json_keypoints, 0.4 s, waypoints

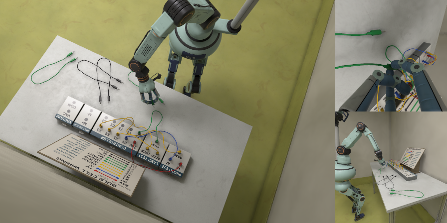R 415 -222 91, 48 39 -79, 82 14 56, 17, tips 0 28 100, 11 2 142, -11 3 142. Base. Camera 933 -253 1531, -31 8 -95, -9 99 11
{"arm": {"points": [357.9, -269.0, 185.4, 399.9, -225.0, 80.3, 430.4, -219.8, 101.3], "thumb": [0.0, 27.7, 100.0], "index": [10.9, 2.2, 142.2], "middle": [-10.9, 2.8, 142.3]}, "base": [0.0, 0.0, 0.000]}

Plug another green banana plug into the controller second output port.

{"arm": {"points": [356.1, -270.8, 192.3, 411.3, -226.5, 94.7, 430.7, -230.3, 106.7], "thumb": [0.0, 27.8, 100.6], "index": [-2.1, 1.3, 135.4], "middle": [2.0, 0.9, 135.5]}, "base": [0.6, -0.2, 0.000]}
